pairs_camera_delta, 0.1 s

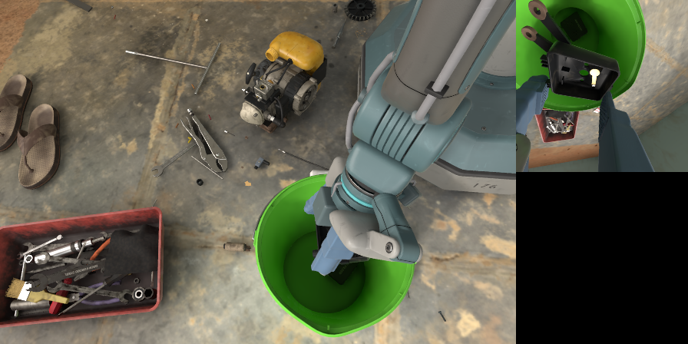R 93 124 488, -18 70 70, 4 71 -70, 77. Camera 819, -11 -41 -91

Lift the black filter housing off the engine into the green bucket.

position x=+1 y=+9 z=+19 grip=-10
